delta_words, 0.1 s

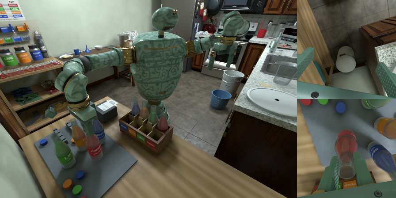R -235 401 383, 0 100 0, -78 0 62, 26. L 385 266 722, 0 100 0, 94 0 34, 110. Base. Camera 615, 0 55 83, 100 0 0

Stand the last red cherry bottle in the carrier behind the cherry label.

R right 48 up 27 away 15 tipaway 0 close 25 L right 1 tipaway 0 B500500500
